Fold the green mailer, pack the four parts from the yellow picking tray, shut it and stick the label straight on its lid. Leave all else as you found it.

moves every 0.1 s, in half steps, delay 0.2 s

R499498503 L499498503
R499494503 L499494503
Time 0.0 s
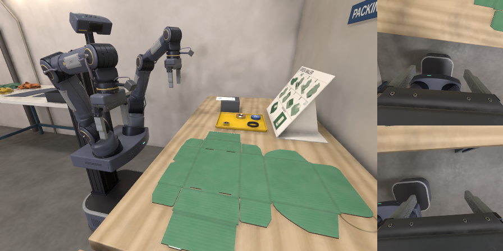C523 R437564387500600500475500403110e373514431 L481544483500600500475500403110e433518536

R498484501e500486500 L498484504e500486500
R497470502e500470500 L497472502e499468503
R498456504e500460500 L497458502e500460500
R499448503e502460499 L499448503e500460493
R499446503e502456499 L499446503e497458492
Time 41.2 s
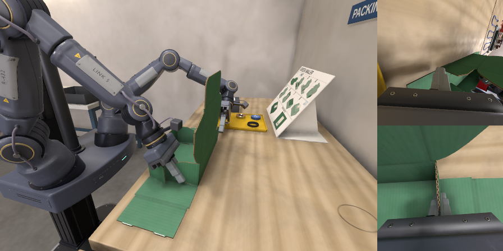C523 R494589353550585485471500404002e411482356 L534586423475566429479424438000e478515472

L428498471499496496500
L418498496502492492500e442432514
L425498492502486484500
L437500477503478476500
L451498463503476472500
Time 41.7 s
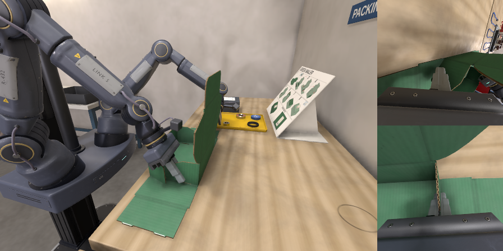C523 R494589353550585485471500404002e411483356 L518586415485567428478426436000e466500473

L464498452503476472500
L481500438504476473500
L497500430503478476500
L514498434503486486500
L526498445501494494500
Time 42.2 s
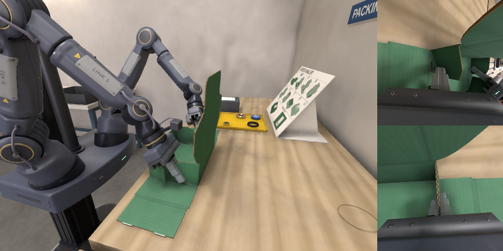C523 R494589353550585485471500404002e411483356 L511586401518569430476434429000e455491474

L522498464
L506498494
L489496527
L475494553498502501500
L478490572499510510500
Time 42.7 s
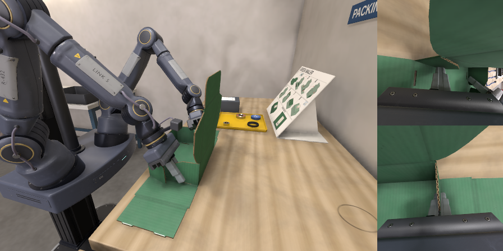C523 R494589353550585485471500404002e411482356 L514586396521569431476435428000e456491471

L487488583499518520500
L500488584498524526500
L508488585497526528500
L514488594502524525500
L518486608506518520500
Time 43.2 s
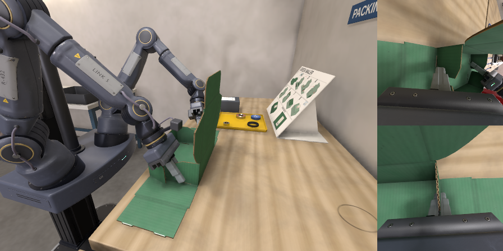C523 R494589353550585485471500404002e411483356 L512583417498569428476429433000e455492478

L521486611509514513500
L522486613511510509500e519518511
L521488608510508508500e521520510
L519490598509508506500
L511494557
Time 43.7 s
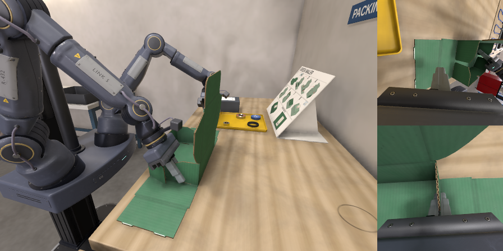C523 R494589353550585485471500404002e411482356 L517579447481573434477432431000e461497482

L503498519503502501500
hold
hold
hold
hold
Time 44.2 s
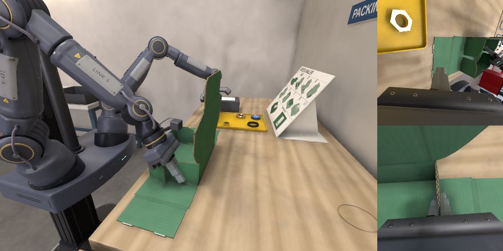C523 R494589353550585485471500404002e411482356 L519579454478574436476433430000e463499483

R493516497508502502500 L498518497498500501500
R493512497516502499500 L497538495494500502500
R493508497519502497500 L493548490492500503500
R493506497519500497500 L490544481494500502500
R493504497 L485528467
L484506461
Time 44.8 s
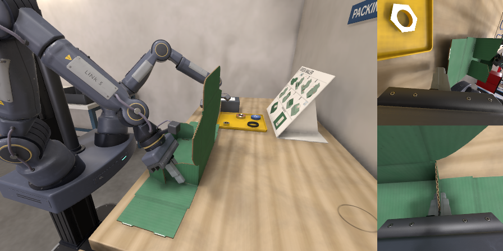C523 R494589353553585495471512405002e409483348 L518588452477571433477429433000e466504484

R494506499495502503500 L486488464
R496506501487502506500 L490474473
R496506501483502507500 L490458473
R496506501483500507500 L489448469500500500522
L487450470502500499500
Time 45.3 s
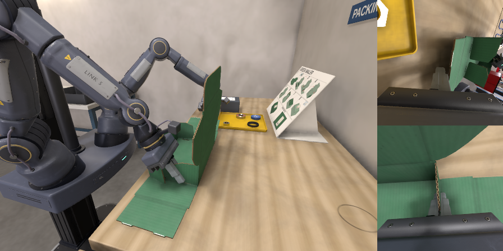C523 R494589353550586489470505405002e410482353 L515584443477571433477429433000e463499481

R494506499497500502500 L490460473504500499540
R494508499 L490466473512500497540
R496512498 L488470472519500492540
R496516498 L486474468525500491540
R496518498 L487480466529500490539
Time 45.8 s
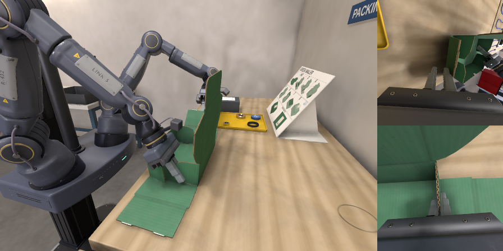C523 R494589353549586485470501404002e411482355 L513575437479575438476434429022e458494479

L487482463532500491500
L486480457534500490500
L485482455534500490500
L485486455534500490500
L485490455533500488500
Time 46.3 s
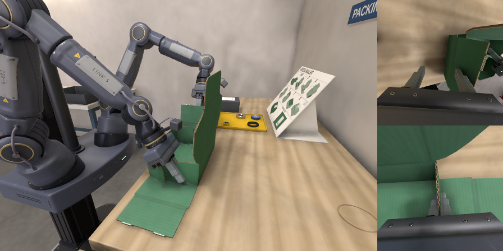C523 R494589353550585485471500404002e411482356 L509569426488592464471462412068e448486470

L484496458531502489500
L486500461529502490500
L485506459528500491500
L485510459522500493500
L485516462516502495500
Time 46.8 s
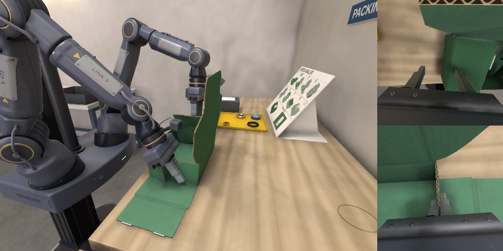C523 R494589353550585486471501404002e411482356 L506568416497600492469491405067e444484459

L488522472507502493500
L491528479501500490493
L493532486495500484500
L495534489493500478480
L497536495492500474500
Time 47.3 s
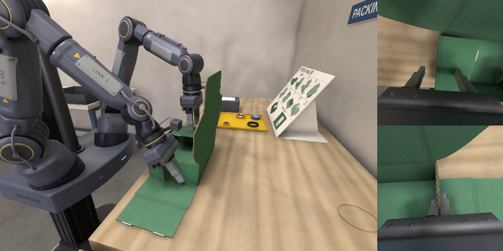C523 R494589353550585485471500404002e411482356 L503574409507600498468500405068e443483453

L498538497490500471475
L499538503490500471500
L501536504490500471500
L499534503491500472500e475494476
L498530501493500476492
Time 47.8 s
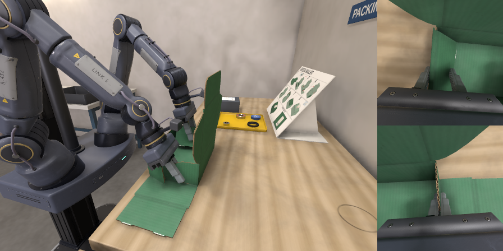C523 R494589353550585485471500404002e411482356 L503583408533594489468500405042e437481455

L501518504496500486500
L501510504498500497490
L503504508500500500490
L502504506501500502490
L503504508503500501490
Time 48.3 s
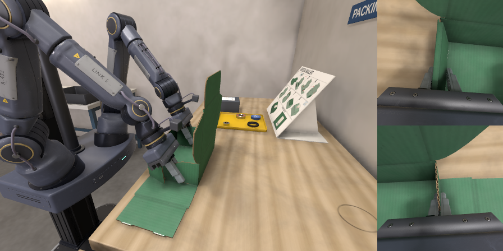C523 R494589353550585485471500404002e411482356 L503587409543589485468499405027e434480451

L504504509504500499490
L504506509504500499490
L503508508504500499490
L502512506504500499491
L502518503504500499492
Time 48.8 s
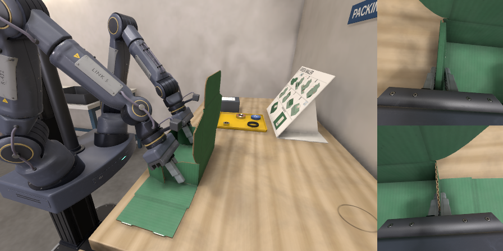C523 R494589353550585485471500404002e411482356 L504587410543589483468498405015e434480453

L500518500504500499494
L499516498503500501495
L499516498499500503495
L499516498499500503495
hold
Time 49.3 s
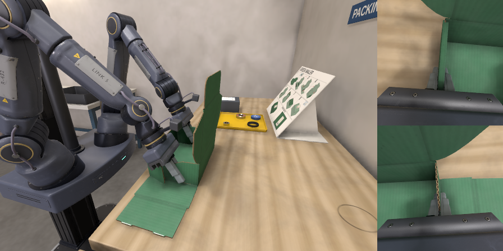C523 R494589353550585485471500404002e411483356 L504587411544589485468500405009e434480452

R497518499502502503512
hold
hold
R497516499
R496510501500502500526
R499502506
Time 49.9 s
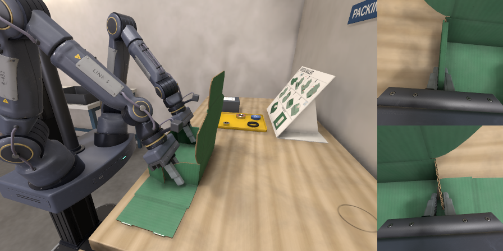C523 R494590353549586485471500404014e412483356 L504587411544589485468500405009e433480452

R500494512
R502486525502504503500
R503480537505506511500
R511480546502504511500
R520486549502502506500
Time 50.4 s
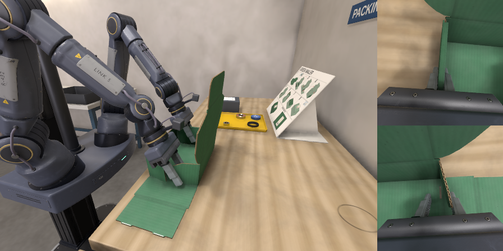C523 R494588357544588486469500405041e412483354 L504587411544589485468500405009e433480452

R534494547502500503500
R541498537
R545500528
R543500517
R526500507
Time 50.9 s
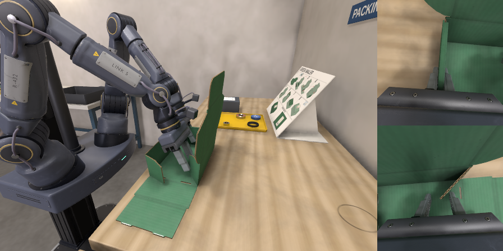C523 R500586367540591486468500405041e417485358 L504587411544589485468500405009e433480452

R504498499
R478484493
R455470486502500499500
R442452481510498501500
R441442476519496504500
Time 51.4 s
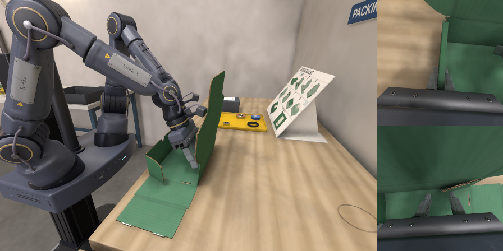C523 R503584369540591487468500405040e417485358 L504587411544589485468500405009e433480452

R454440473528494506500
R462446472535494506500
R462462465536494507500
R460478457536492507460
R454492449536492507500
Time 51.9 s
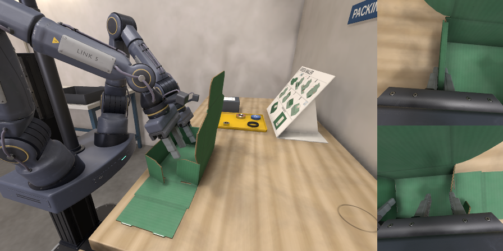C523 R491571363538592506471518406040e401482343 L504587411544589485468500405009e434480452

R451502444536492507500
R451512444537492505500
R448520443537492505500
R451532458535492506500
R456546476535494506500
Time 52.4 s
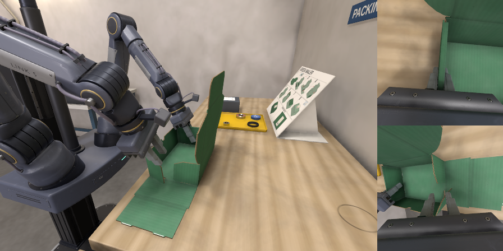C523 R479569349531587539475547415018e391483331 L504587411544589485468500405009e434480452

R467562508530494506500
R483572533525494505500
R518552541514496503500
R547524539506498501500
R556506549
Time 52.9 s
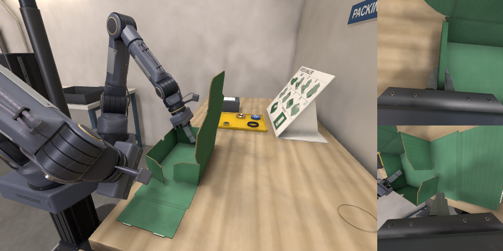C523 R470585348523572566477570432000e400491321 L504587411544589485468500405009e433480452

R546502563
R525500574
R501498578
R481498570
R472498552
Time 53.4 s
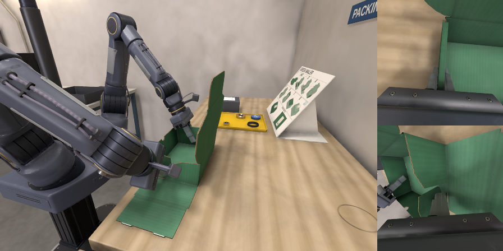C523 R480586362523571567477571433000e408493322 L504587411544589485468500405009e433480452

R479498530
R494498506
R510498475
R519496445
R518492419
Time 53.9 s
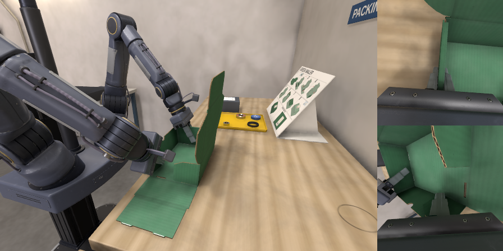C523 R477586372523571567478571433000e407491325 L504587411544589485468500405009e434480452

R509486401
R495484391
R485482390498500501500
R480484393
R477486393496500501500
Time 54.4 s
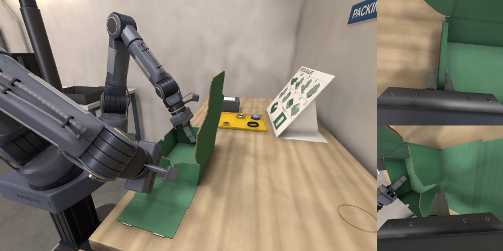C523 R478583348523571567477571433000e404493320 L504587411544589485468500405009e434480452

R477490393494500502500
R477488393
R479490411497500502500
R484494432
R491496465498500501500
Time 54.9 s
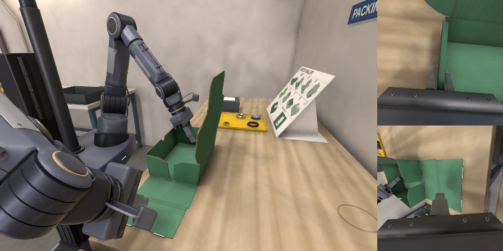C523 R472579319522573564477568431000e402496315 L504587411544589485468500405009e433480452

R498498489
hold
hold
hold
hold
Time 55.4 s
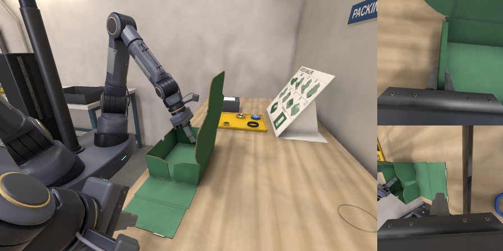C523 R471579312522574563476567430000e402497314 L504587411544589485468500405009e433480452

R499520503502500499500 L500514500493500504500
R501542504505500497500 L500512500488500508500
R503550512506502498500 L500508500484500508500
R507544522506502498500 L500506500484500508500
R511526536 L498504501
R511510543
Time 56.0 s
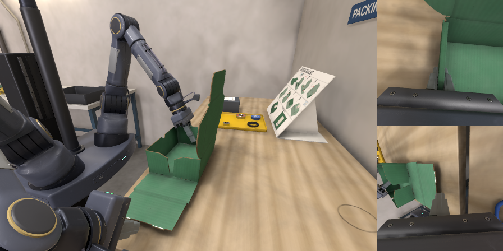C523 R472587314523572566476570432000e404501310 L504587411541588478468491406009e436480459

R511488538 L498506501506500501500
R507474529 L497506499513500498500
R509458528 L497506499517500496500
R508448531500500500522 L497506499515500497500
R508450531
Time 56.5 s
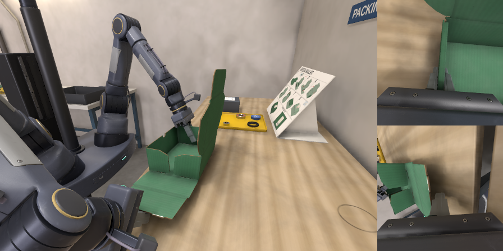C523 R475586323523571566476570433000e404498314 L504587410542589481468494405009e434480454

R509460528496500501540 L498506501504500502500
R509466528488498503540 L497508502
R508470531481498508540 L497510502
R509476532475500509536 L497514502
R510480534471500510526 L498516504
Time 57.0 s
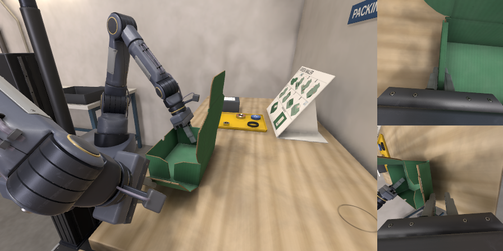C523 R477575330521575562476566429035e401492320 L504587410544589485468499405009e434480452

R513480537468500509500
R514480543467500512500
R514482546467500512500
R513486544467500512500
R514490543467500512500
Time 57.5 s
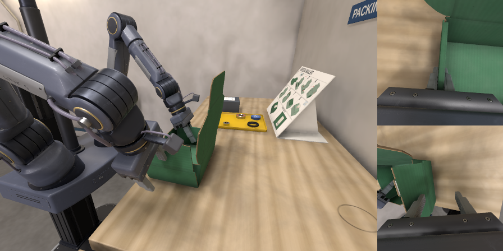C523 R480569340513591539470541414068e401486330 L504587410543589485468500405009e434480452

R514496543469500511500
R513500542469500508500
R512504540474500508500
R512510540478498507500
R511516538483498507500
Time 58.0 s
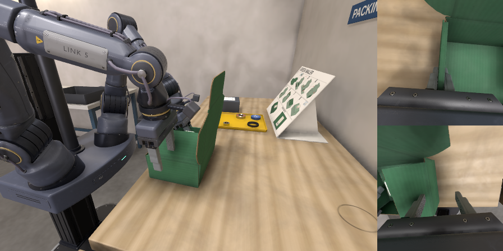C523 R484568350504599510467511406067e408485340 L504587410543589485468499405009e434480452

R509524532488500500500 L498516501
R507528522494500492493
R503532515495500484500
R502532511493500478480
R501540504491500475500
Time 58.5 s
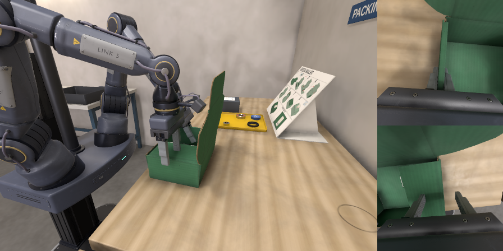C523 R487573358505600498467500406067e412485345 L504587410543589485468500405009e434480452

R499544498488500472493
R497542499488500472500
R497536499490500471500
R499534498491500472500
R497530499492498477493
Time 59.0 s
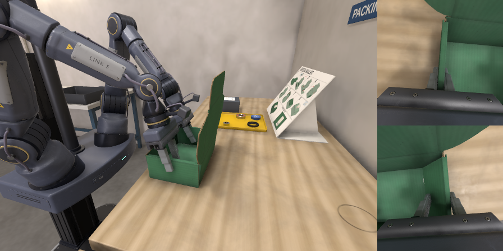C523 R487582359530595489467500406041e407482349 L504587410543589485468500405009e434480452

R496518498494500487500
R497510495498500497487
R497504492
R499502496500500500487
R498502494
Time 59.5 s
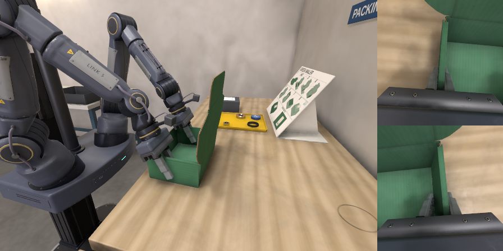C523 R486588357543589485467500405024e407481353 L504587410543589485468500405009e434480452

R499502496498500501491
R499502496498500501492
R500504500498500501495
R501508502500500500495
R501514502
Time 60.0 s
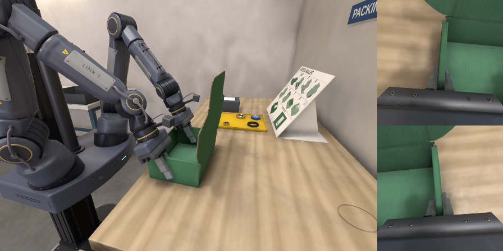C523 R486587356543589485468500405009e406481352 L504587410543589485468500405009e434480452

R501516502
hold
hold
R504520499 L502520499
R506526498500500500510 L506526498501500502510
R506532498500500500505 L506532498501500502505
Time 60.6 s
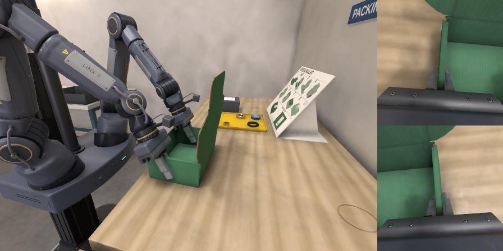C523 R486587356543589485468500405009e406481352 L504587410543589485468500405009e434480451

R506538498 L506538498
R509534496 L506540498
R508530494 L509534496
R510530493
L512528500499500496500
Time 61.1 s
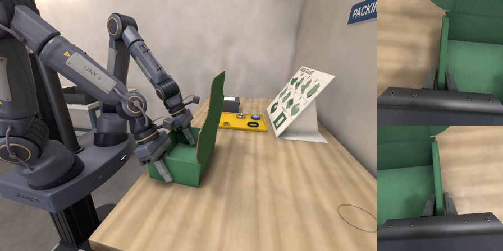C523 R485589356542590487469501405014e408482351 L504589410542590485468499405014e436481451

hold
hold
hold
R512526492 L513526498
R512516492 L513516498
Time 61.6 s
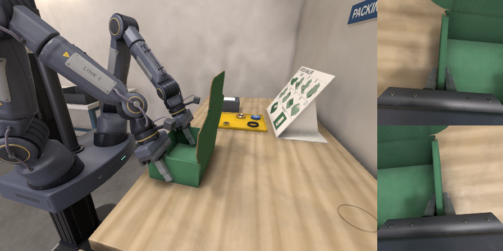C523 R485589357541590488469501405014e408482350 L503589410540590485468499405014e437481452

R512506492 L513506498
R512496492 L513498498
R510492493 L510494501
L506494501
hold
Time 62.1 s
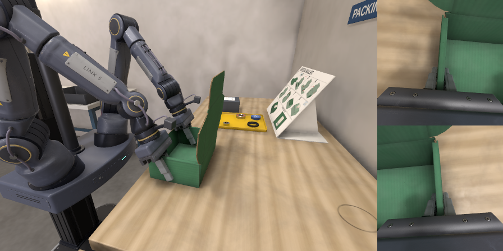C523 R486588356541590487468500405014e407482351 L505589410541590485468499405014e435481452

L500496500
hold
R497494499 L498494501
R497470499 L498472501
R498440501 L497444499
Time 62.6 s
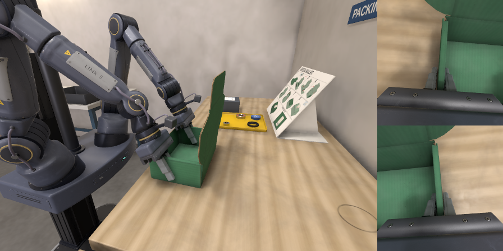C523 R487588356543589485468500405014e406481351 L505588410543589485468500405014e435480452

R498414501 L497418499
R496398498500498500486 L498402504500500500536
R482398490499496503500 L497400514501500502500
R463412481501490504500 L499412532502500503500
R445440467501480509500 L515438559503500508500
